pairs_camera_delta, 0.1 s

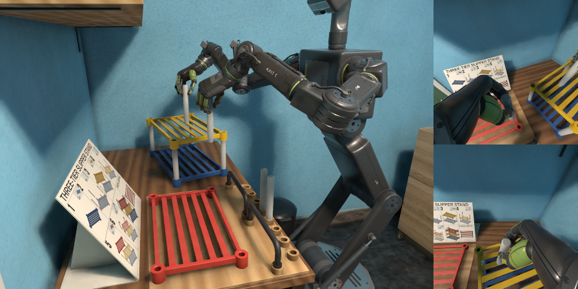R -132 -216 1267, -5 98 -21, -99 -2 15, 15, tips 15 29 124, 20 59 125, 3 59 126, -12 53 122, -28 54 110. L -25 -130 1010, -8 66 75, 98 -9 18, 15, tips 15 -29 124, 21 -59 125, 4 -59 126, -13 -53 122, -28 -55 109. Base. Camera 591, -2 -94 -34

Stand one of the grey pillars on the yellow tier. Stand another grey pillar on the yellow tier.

R: position x=-38 y=-13 z=+39 rotation rx=+0.1 ry=+6.9 rz=+2.9 grip=-15 thumb thumb_x=+0 thumb_y=+12 thumb_z=-3 index index_x=+0 index_y=-8 index_z=-3 middle middle_x=+1 middle_y=-5 middle_z=-2 ring ring_x=+0 ring_y=+0 ring_z=+0 little little_x=+0 little_y=+0 little_z=+0 | L: position x=-38 y=-10 z=+35 rotation rx=-0.5 ry=+0.5 rz=+0.1 grip=-15 thumb thumb_x=+1 thumb_y=-16 thumb_z=-4 index index_x=-1 index_y=+8 index_z=-3 middle middle_x=+0 middle_y=+5 middle_z=-2 little little_x=+0 little_y=+0 little_z=+0 | base forward=+0 left=+0 turn_left=+0.0
